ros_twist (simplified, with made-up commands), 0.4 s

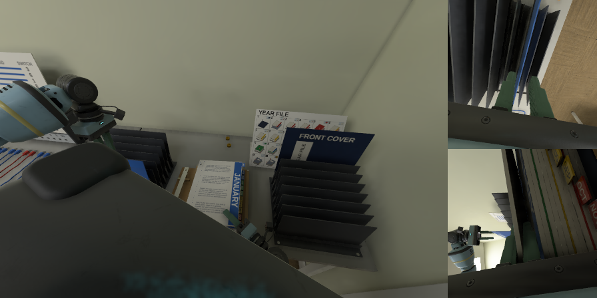R 322 154 91, 31 95 -6, 4 -8 -100, 5. L 240 591 282, -15 -5 -99, -91 -38 16, 21. Base. Head 30 45. Camera 103 41 681, 61 35 -71, 50 -87 0

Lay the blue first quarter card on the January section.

right_twist: {linear: {x: 0.000, y: 0.000, z: 0.000}, angular: {x: 0.00, y: 0.00, z: 0.00}}
right_gripper: {position: 0.020}
left_twist: {linear: {x: -0.006, y: -0.003, z: -0.043}, angular: {x: 0.00, y: 0.00, z: 0.00}}
left_gripper: {position: 0.021}
cmd_vel: {linear: {x: 0.000, y: 0.000}, angular: {z: 0.000}}
head: {pan: 0.00, tilt: 0.00}
